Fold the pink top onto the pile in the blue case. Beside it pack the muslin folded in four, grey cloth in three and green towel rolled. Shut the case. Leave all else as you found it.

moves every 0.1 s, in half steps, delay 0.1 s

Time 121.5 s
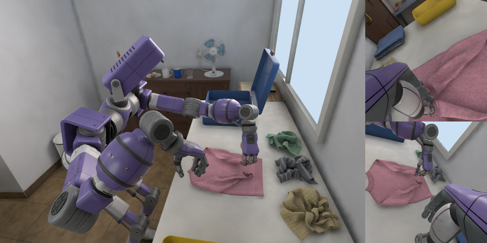C529 R495613374492600496588509546031t515524625i521570625m504570625r488570621e425604335 L558656431501599513505487599000t516462625i522448626m503452626r487453621e503615490

hold
L500500500
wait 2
L501512498500502500500
L500526494
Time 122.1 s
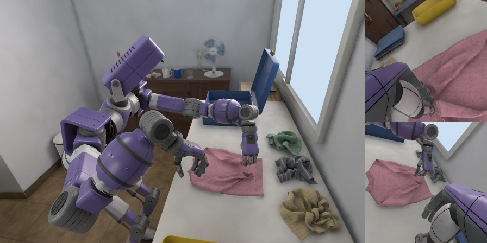C529 R495613374492600496588509546031t515524625i521570625m504570625r488570621e425604335 L558657431501599513505487599000t516462625i522448626m503453626r487453621e503615490

L498532493500504500500
L498530493
L499518496500502500500
hold
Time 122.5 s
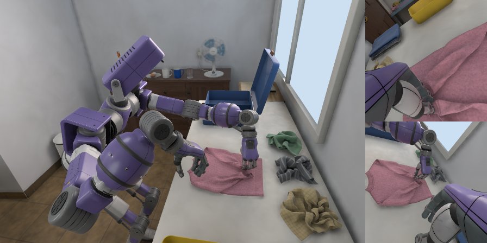C529 R495613374492600496588509546031t515524625i521570625m504570625r488570621e425604335 L557662429501599513507487599000t516462625i522448626m503453626r487453621e502616488

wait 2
Lt503465482i497521490m502509494r500498501
Lt501483492i499506497m501497498r500491501
Lt499505498i499489500m500484499r499484501
Lt499514500i499485500m500481500r500483500
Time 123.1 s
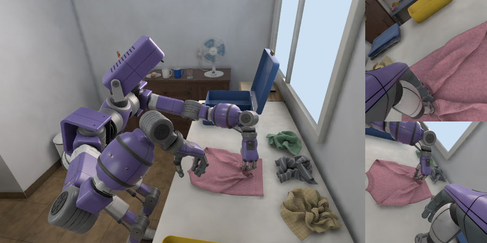C529 R495613374492600496588509546031t515524625i521570625m504570625r488570621e425604335 L557662429501599513507487599000t516461624i522446626m503449625r487447622e502616487

Lt499517500i499483499m501484500r501489499
Lt500511501i500492499m501492501r501493499
Lt500503500m501498500
Li500501500
